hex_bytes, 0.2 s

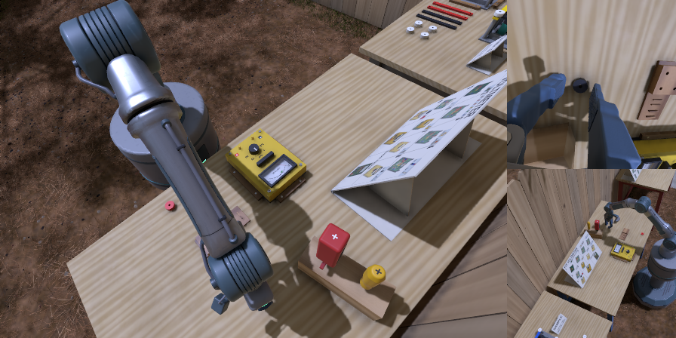R -84 656 120, -5 99 10, -46 -11 88, 43. Base. Camera 697, -11 84 54, 99 13 0

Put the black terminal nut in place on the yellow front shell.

7EA7FF803800800800865800800800
